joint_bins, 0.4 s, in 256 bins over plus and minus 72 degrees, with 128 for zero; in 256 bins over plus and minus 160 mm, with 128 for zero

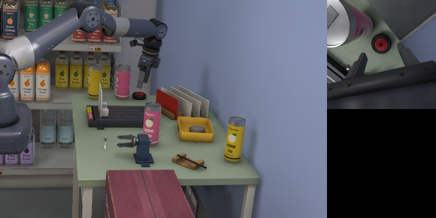R joints -32 72 24 8 89 56, 592 372 69, -16 7 -98, 41 91 0, 71. Torso joints 515. Base. Camera 264 -1683 712, 19 92 -34, 98 -17 8

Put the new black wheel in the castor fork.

128 130 127 128 128 129 164 128 128 128 128
